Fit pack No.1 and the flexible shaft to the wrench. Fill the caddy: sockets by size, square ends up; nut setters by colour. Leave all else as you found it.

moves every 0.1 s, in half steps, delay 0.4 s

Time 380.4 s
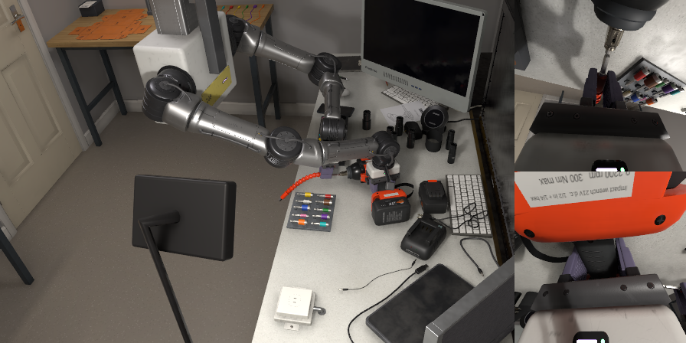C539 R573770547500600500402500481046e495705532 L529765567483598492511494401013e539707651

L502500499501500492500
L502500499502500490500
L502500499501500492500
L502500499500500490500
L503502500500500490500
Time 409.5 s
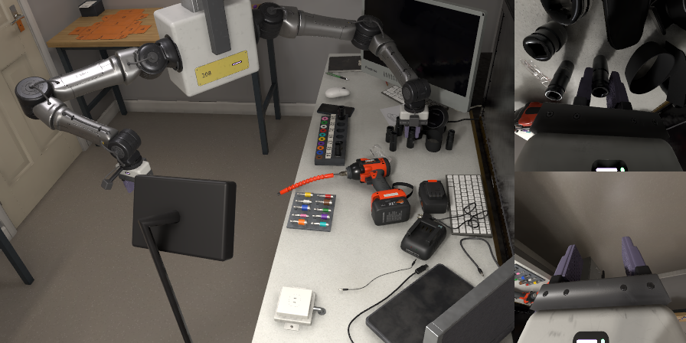C539 R381735532500600500410500544064e312662566 L613760610500600500598500481024e582688682

L420462519
L404484522
L395496524
L394500526
L395500524
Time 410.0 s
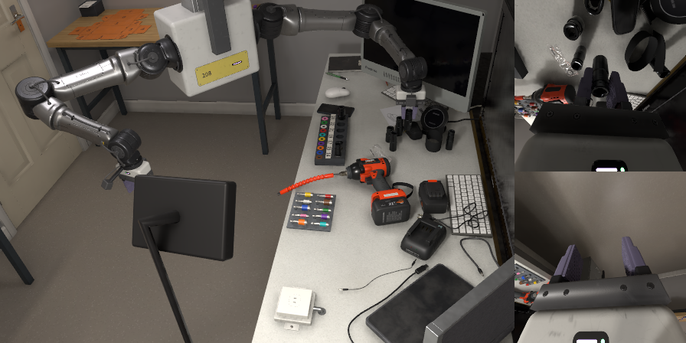C539 R381735532500600500410500544064e312662566 L607740612500600500598500481024e584680689

L395500524
L394502526
L395502524
L401506522
L413516520
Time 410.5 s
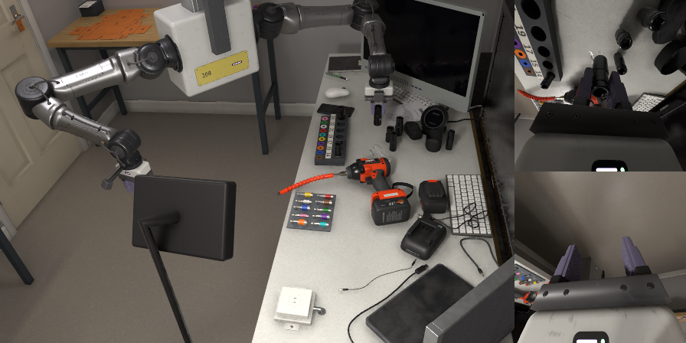C539 R381735532500600500410500544064e312662566 L580738618500600500598500481024e582677699

L439540514e501514486
L465558508
L487556503
L497546503
L501526502
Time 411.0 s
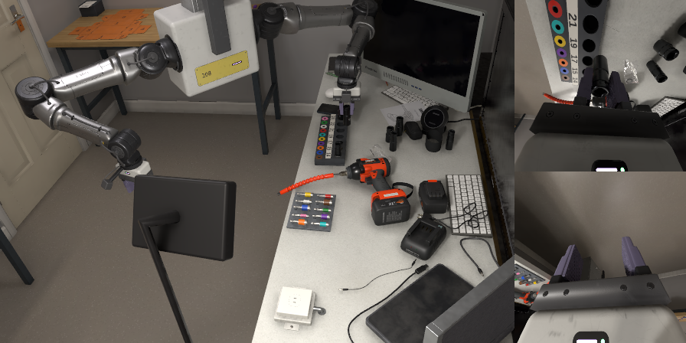C539 R381735532500600500410500544064e312662566 L554739625500600500598500481024e581679700

hold
hold
hold
L502500499
L502506499
